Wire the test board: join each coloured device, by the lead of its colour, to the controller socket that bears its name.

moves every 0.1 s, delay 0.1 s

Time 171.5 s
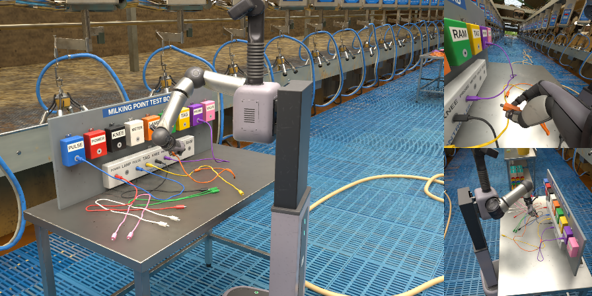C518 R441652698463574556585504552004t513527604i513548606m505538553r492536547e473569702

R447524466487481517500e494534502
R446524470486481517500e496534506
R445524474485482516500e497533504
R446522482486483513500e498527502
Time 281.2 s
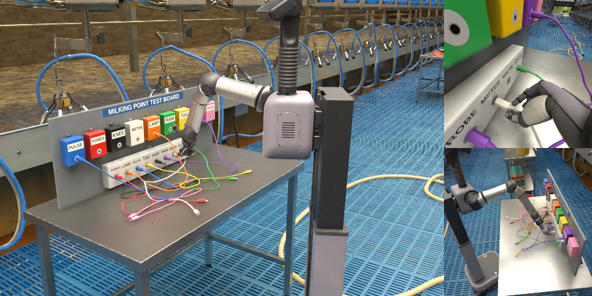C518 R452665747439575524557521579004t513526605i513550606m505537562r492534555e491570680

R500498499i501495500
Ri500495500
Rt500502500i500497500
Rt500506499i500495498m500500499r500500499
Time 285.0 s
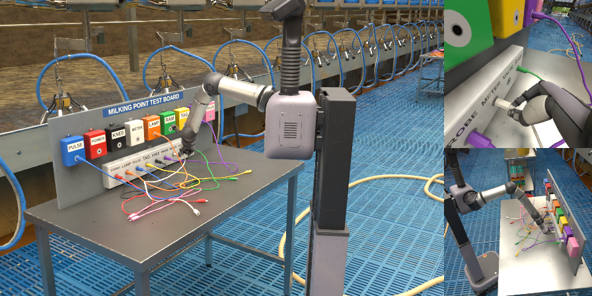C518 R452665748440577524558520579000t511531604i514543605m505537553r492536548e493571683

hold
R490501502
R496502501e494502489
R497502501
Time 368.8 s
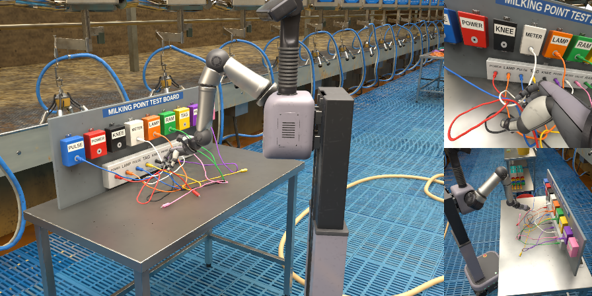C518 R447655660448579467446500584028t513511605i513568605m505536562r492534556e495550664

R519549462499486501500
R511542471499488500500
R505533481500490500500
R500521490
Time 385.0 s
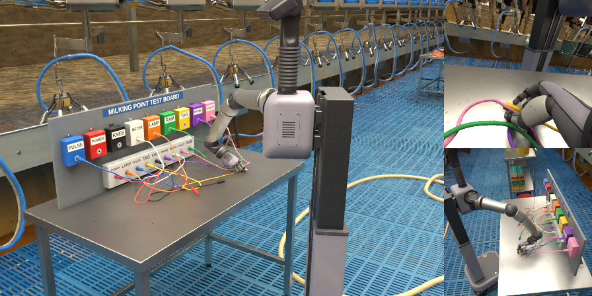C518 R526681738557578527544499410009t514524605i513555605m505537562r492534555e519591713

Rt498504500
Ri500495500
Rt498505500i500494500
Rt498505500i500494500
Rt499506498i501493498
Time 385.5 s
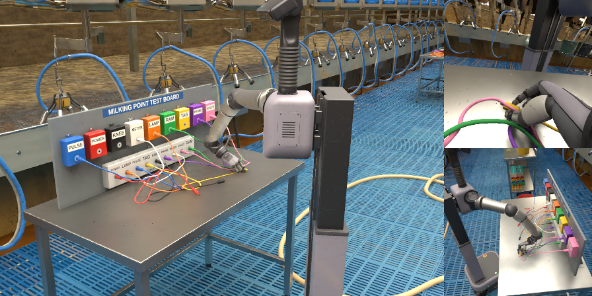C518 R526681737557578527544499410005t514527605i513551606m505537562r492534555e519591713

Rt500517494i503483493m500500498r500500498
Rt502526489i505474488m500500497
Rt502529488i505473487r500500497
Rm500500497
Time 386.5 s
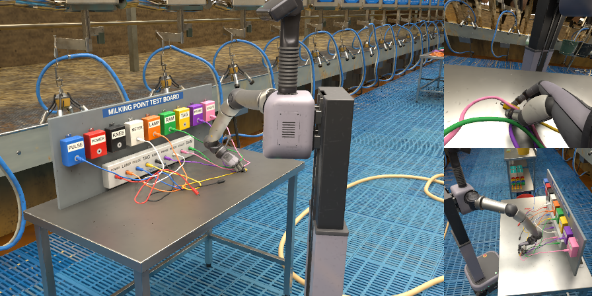C518 R526681738557578527544499410002t514528605i513549606m506537555r492534550e519590713

R501480499t501521492i504479491m500500498r500501498
R501477499t500514495i502486495
R500478499m500501498r500501498
R500484499
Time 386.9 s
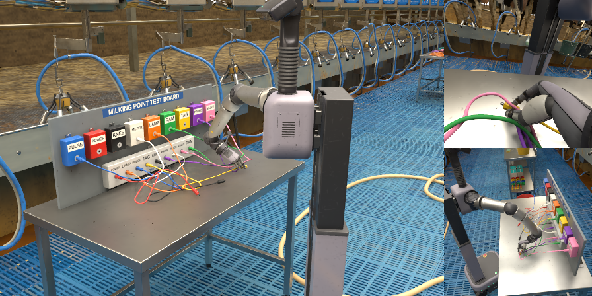C518 R526674738557578527544500410003t513528605i513550606m506537553r492535548e522584715

Rr500501499
hold
hold
hold
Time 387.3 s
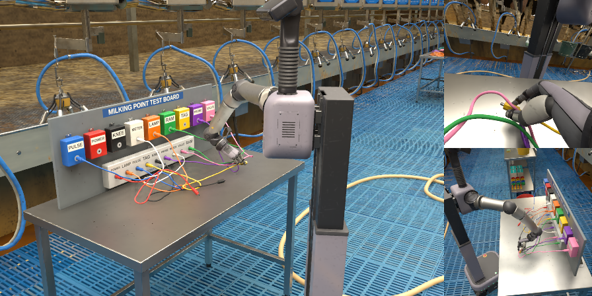C518 R526672738557578527544499410003t513528605i513550606m506538552r492536547e523582715

hold
hold
hold
R506502488500496500500
R511506476500492500500
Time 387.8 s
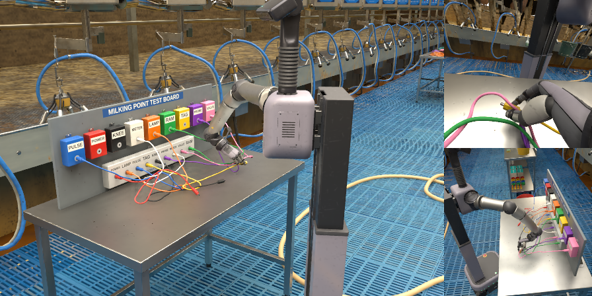C518 R526672737556578528545499411004t513528605i513550606m506538552r492536547e523582715

R517513464501489500500
R519517459501488500500
R517520465500490500500
R514519475500494500500t501518494i503483493
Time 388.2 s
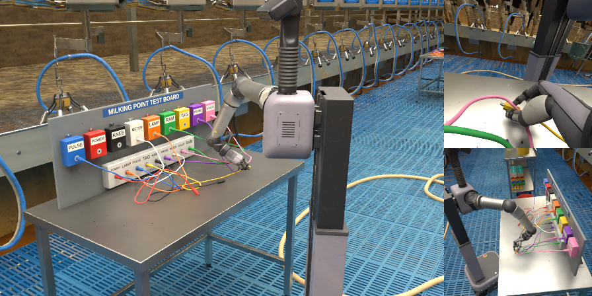C518 R531678725552577536557500418004t512526605i513549606m506538552r492536547e522579714

R511514486t502521493i503482492
Rt504525491i504481491
Rt504529490i502481491
Rt504532488i500480490
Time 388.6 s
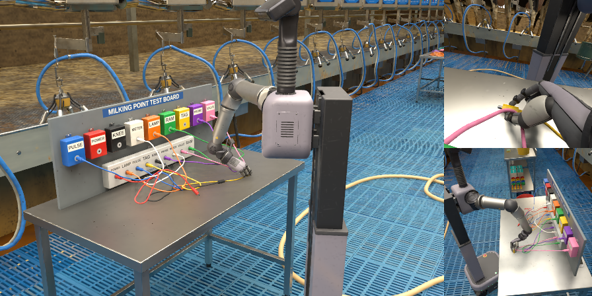C518 R531681722551577538559501419006t512522605i517544604m506538552r492536547e520580714

Rt504534487i503479489
hold
Rt504532488i504482490m500500501
Rt502519495i501495497m500498503r500499503
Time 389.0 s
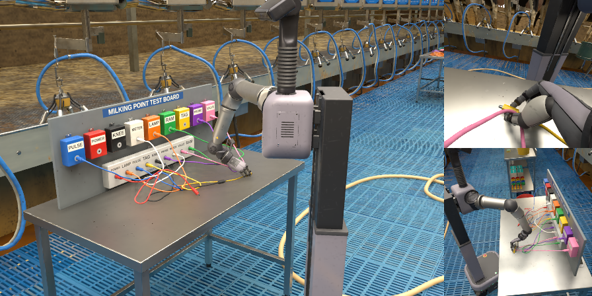C518 R532681722551577538559501419006t512522605i514543604m506538552r492536547e520580714

Rt501499499i499515501m500500505r500498507
R508501497t501490499i499524501m500500508r500499506
Rt501489499i499525500m500500507r500499505
Rt500493499i499514500r500500503
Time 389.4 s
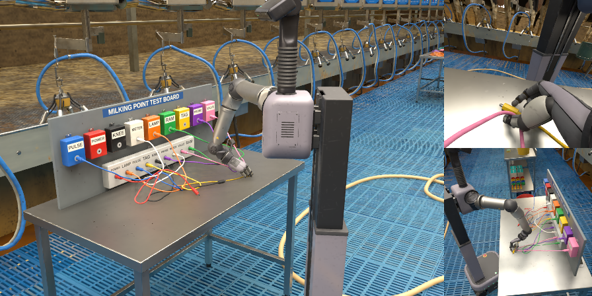C518 R533681722551577537559500419024t513512605i513560605m506537559r492534553e521580714

Ri499504500
hold
Rt500504500i500499500
Ri500499500
R502499499e497499498
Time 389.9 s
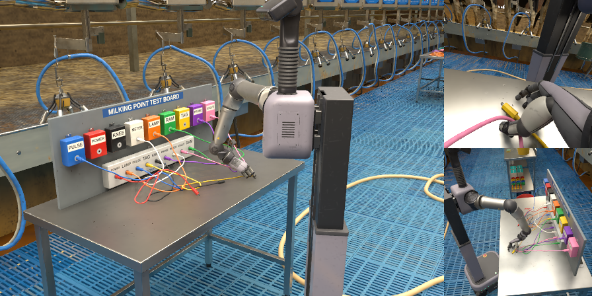C518 R533681721551577537559500419034t512506604i513568605m506537562r492534555e521580714

Rt501512500i501491499m500500499
R501497499t501519499i501484498m500500497r500500498
R499494497t501504501i500502500m500500501r500500501
R498491495
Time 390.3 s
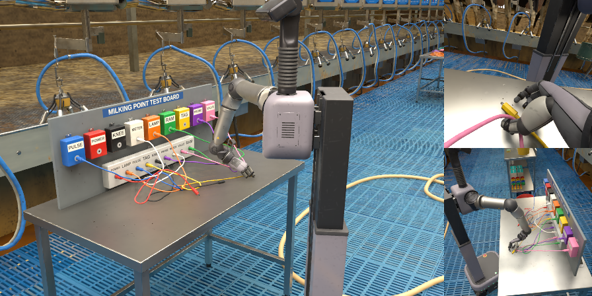C518 R532680721551577537559500419025t512511604i513561605m506536561r492534555e520579713

R495486492
R490481490
R485476489t500503500
R482474489
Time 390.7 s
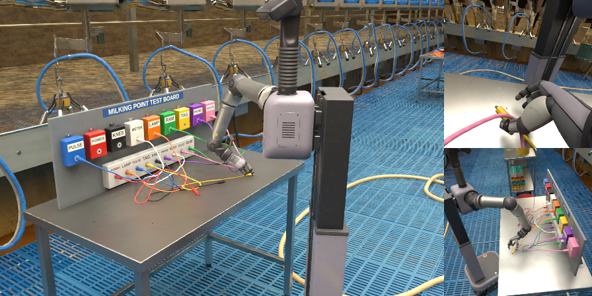C518 R529674718551577537559500419030t513510605i513568605m506537563r492534556e520575713

R482473489t500503500
R483475490
R486479491
R490485493
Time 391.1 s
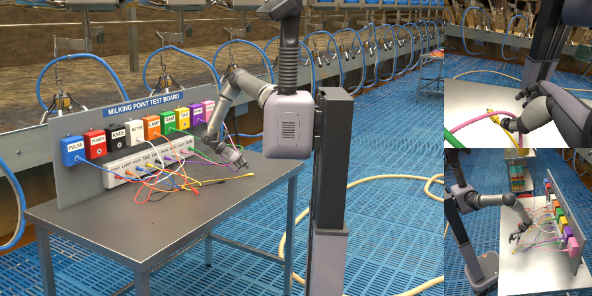C518 R523666715551577537559500419028t513512605i513568605m506537563r492534556e519569711

R494492496
hold
Rt499500500
hold
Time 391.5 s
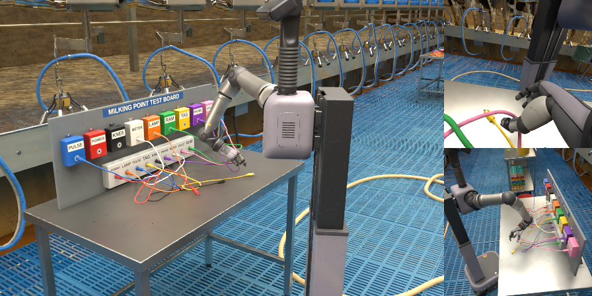C518 R522664714551577537559500419028t513512605i513568605m506537563r492534556e519568711

R501499499
R500497501499500501500
R499493506497500505500
R497486513494500509500
R495479519491500513500t500499500
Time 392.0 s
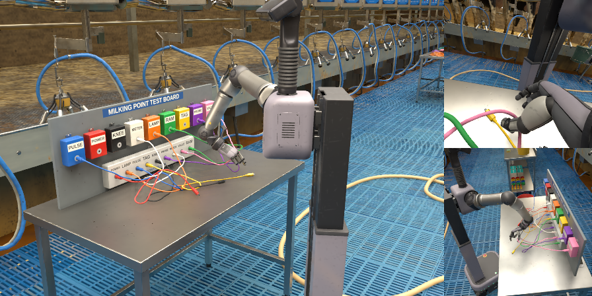C518 R521662716547581534558500419028t512512605i513568605m506537563r492534556e523566712

R494473522489500515500
R494470521489499515500
R494471517490499513500
R495475512493500510500
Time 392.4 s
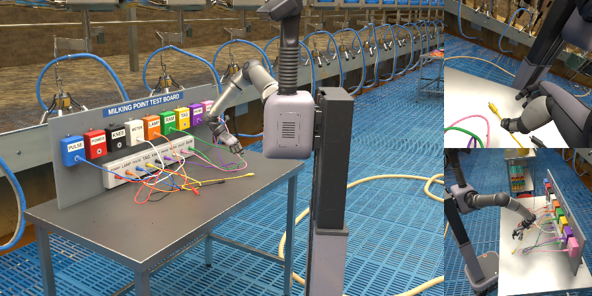C518 R518651724529593521559500419028t512511605i513568605m506537563r492534556e537560716

R496482508495500507500
R497490504
hold
hold
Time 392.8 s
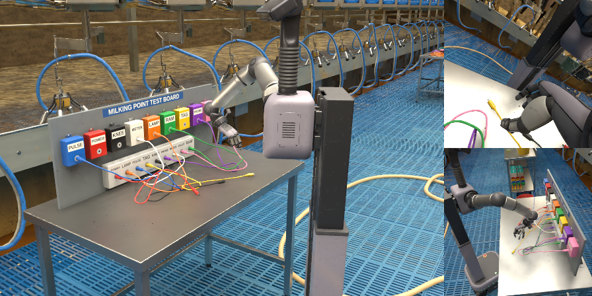C518 R517648726525595518559500419028t512511605i513568605m506537563r492534556e541558716

R500499499
hold
R501502498501502499500
R503510496503505495500
R505520493506510491500
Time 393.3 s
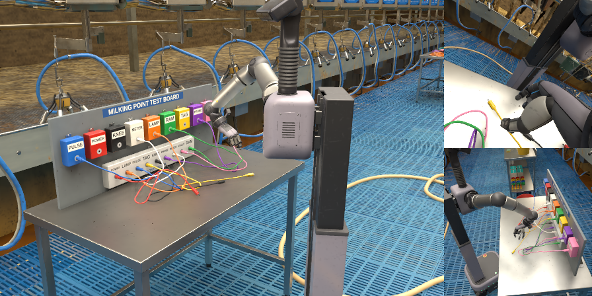C518 R517649726527594519557500418028t512511605i513568605m506537563r492534556e540559716

R507532490509516485500
R509541488510519482500
R511546489509519481500
R512544492507516484500
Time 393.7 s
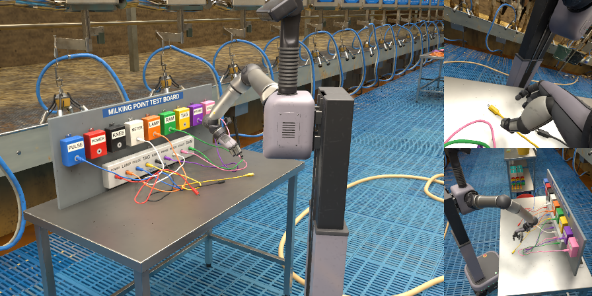C518 R521664722553582520536500407028t512511605i513568605m506537563r492534556e530570716

R512537496505511489500
R510526499
R506514500
hold
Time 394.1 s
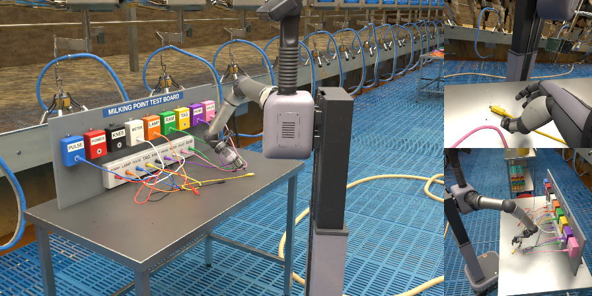C518 R525673722560577519529500404028t512511605i513568605m506537563r492534556e524579716

R501500499500500500500
R500499499
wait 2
R505505500t500505500i500495500
R511512501499499500500
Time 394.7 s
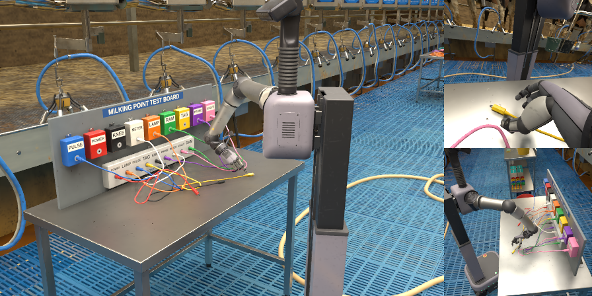C518 R525673722560577519529500404027t512512605i513567605m506537563r492534556e524580716

R516517502t500505500i500495500
R517519503500498500500t500504500i500496500
R515516502500498501500t500504500i500496500
R511512501t500504500i500496500
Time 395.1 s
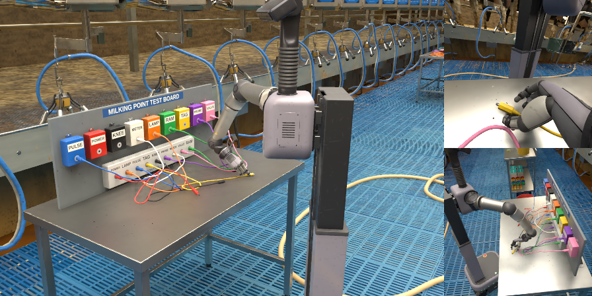C518 R531680723560578519531500405018t513518605i513560605m506537563r492534556e525584716

R506506500t500504500i500496500
Rt500504500i500496500
Rt499505500i500496500
Ri500496500
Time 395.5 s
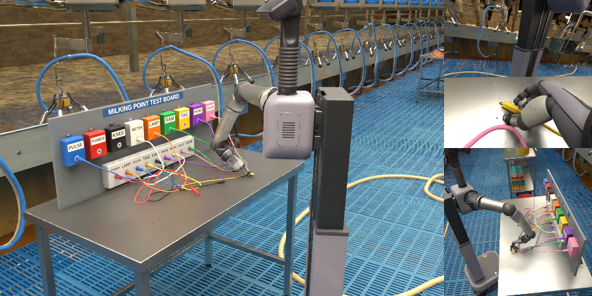C518 R532681723559578520532500405013t514521605i513557605m506537563r492534556e525584716

Rt498505500i500495500
Rt498505500
Rt498506500i500495500
R501501500t498506500i500494500
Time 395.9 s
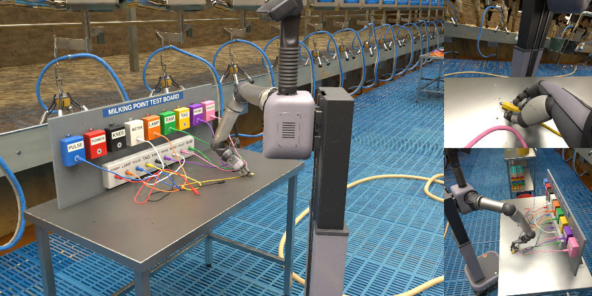C518 R532681723560578519532499405006t515526605i513554606m506537563r492534556e525585716

R501498500t498507499i500494500
R501494500t498503499i500493499
R501487500t500511496i502490496m500500499r500500499
R500480499t502518493i503483493m500500497r500500497
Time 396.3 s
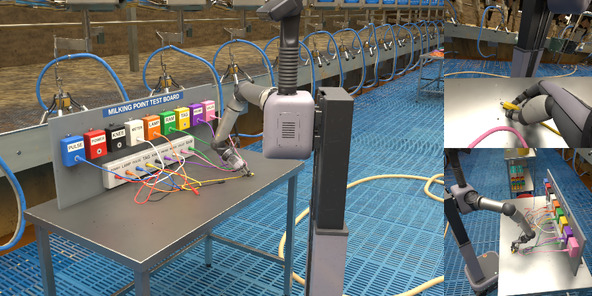C518 R532679723559578519532500405004t513527605i513551606m506537563r492534556e526583717

R500477498t502515495i502488495
R500478499m500500497e505484501
R501485499t502513496i502488496m500500497r500500498
R500492499r500500498
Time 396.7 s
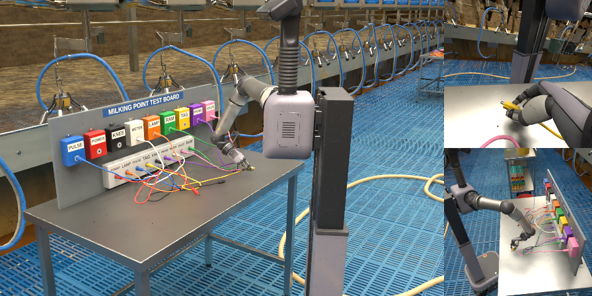C518 R532672723559578520532500405003t513529605i513551605m506537559r492534553e529577718

R500497499500500499500
Rm500500497r500500498
hold
R500498499500499500500
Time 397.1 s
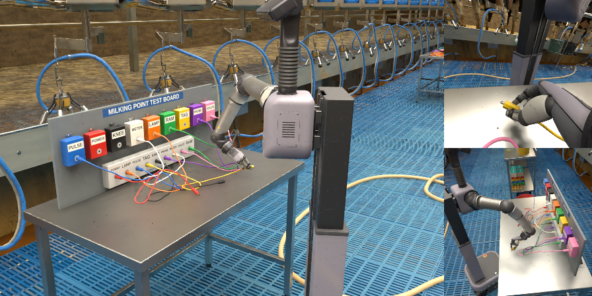C518 R532672723560578520532499405003t514529605i513551606m506537556r492534550e529576717

R498489500501495500500m500500498r500501498
R495479502501490501500
R487469506502482501500
R479463510502475501500t502514495i502487495m500501499r500501498
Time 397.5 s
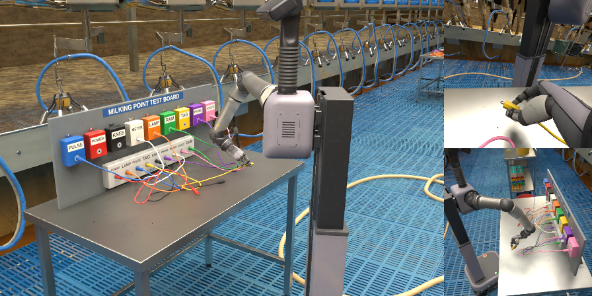C518 R530666724556578527542501409003t514529605i513551606m506537554r492535549e528571716

R472460514502469502500t502517494i502484494
R468459517502465502500t502519493i503482493
R466459519502463503500t503521491i504480491
R465461521502463503500t502514495i502487495m500500499
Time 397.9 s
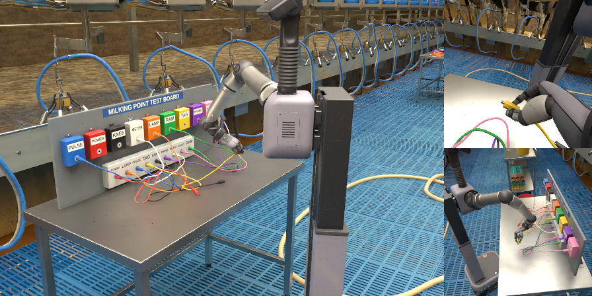C518 R518651731538579549575504434003t514529605i513551605m506538553r492536547e524559710

R465464521502463503500t502512496i502488496
R465467522502463503500t501512496
R464471522501462504500
R464475523501461504500t500512496
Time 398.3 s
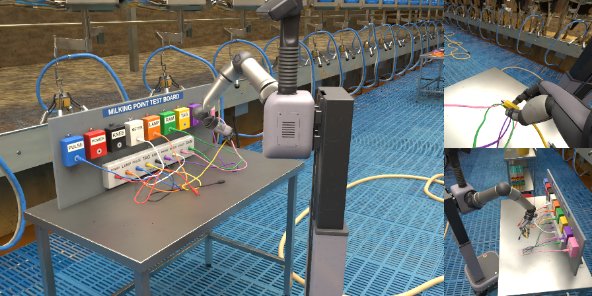C518 R503639741504579562598510481003t515529605i513551605m506538552r492536547e524549705

R464480524500461504500
R464484525500461504500t500514495i502486495
R463488525499461504500
R462491526499461504500t501516494i503484494
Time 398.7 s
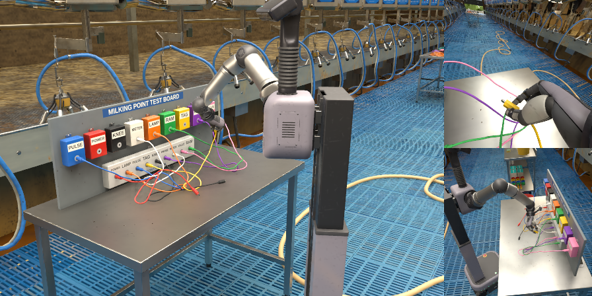C518 R488633750471579555595515529003t515529605i513551605m506538552r492536547e528545704

R461494528498461503500t501518493i503482493
R459496529498462503500t501521491i503479491
R459498530498466503500t502523490i503477489
R460499529498472502500t502525489i504475488
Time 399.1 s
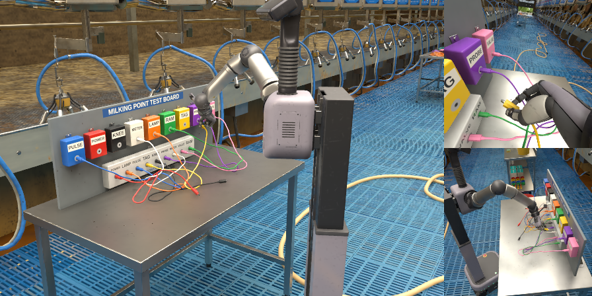C518 R473632761448579534572519567002t514530604i515551605m506538552r492536547e532547707

R467501525499481502500
R475501519499489501500
R486501510
hold
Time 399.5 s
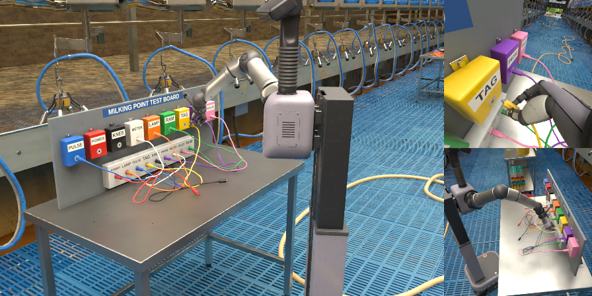C518 R464633767444579525562520576002t515530605i513551605m506538552r492536547e530552710

Rt501518493i503482493
R500499499500500501500t501512496i502488496
hold
hold
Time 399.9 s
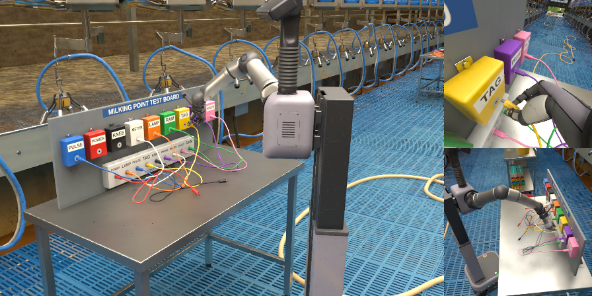C518 R464633767443578525562521576003t515529605i513551605m506538552r492536547e530553710

hold
R500499499500499500500
R498500499500495500500
R495501499500491500500
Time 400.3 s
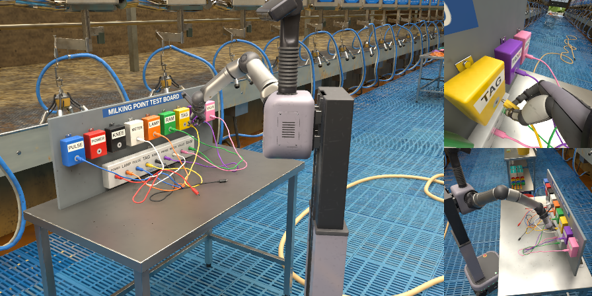C518 R464633767443578524560521577003t515529605i513551605m506538552r492536547e531553710

R494501500500492500500
R495500501501495500500
R496499502
R496498502
